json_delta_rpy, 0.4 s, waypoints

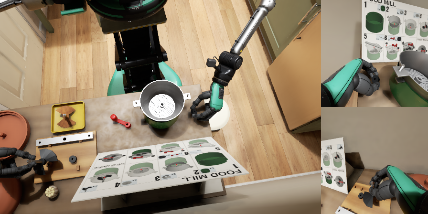R 565 -416 128, 6 73 -68, 100 -7 1, 4, tips 15 37 124, 24 55 126, 6 55 125, -10 41 58, -21 41 53. L 498 142 32, 3 -70 -72, -100 -4 -1, 17, tips 15 -32 124, 23 -63 125, 5 -64 124, -10 -43 56, -22 -42 51. Base. Camera 736 -51 800, -35 9 -93, 24 97 0

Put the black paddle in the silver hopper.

{"right": {"position": {"x": -5.0, "y": 19.1, "z": 47.1}, "rotation": {"roll": -0.5, "pitch": -0.5, "yaw": 0.5}, "grip": 0.00, "thumb": {"thumb_x": 0.9, "thumb_y": 7.4, "thumb_z": -2.1}, "index": {"index_x": -0.8, "index_y": -3.4, "index_z": -1.2}, "middle": {"middle_x": -0.3, "middle_y": -3.9, "middle_z": -1.5}, "ring": {"ring_x": -1.0, "ring_y": 0.9, "ring_z": -0.9}, "little": {"little_x": 0.3, "little_y": 0.1, "little_z": -0.2}}, "left": {"position": {"x": -0.1, "y": 0.1, "z": 0.1}, "grip": 0.02, "thumb": {"thumb_x": 0.2, "thumb_y": -17.1, "thumb_z": -5.9}, "index": {"index_x": -0.1, "index_y": 5.1, "index_z": -1.0}, "middle": {"middle_x": 0.5, "middle_y": 11.1, "middle_z": -4.4}, "ring": {"ring_x": -0.4, "ring_y": 0.5, "ring_z": -0.4}, "little": {"little_x": 0.4, "little_y": 0.0, "little_z": 0.0}}, "base": {"forward": -0.1, "left": 0.0, "turn_left": 0.0}}
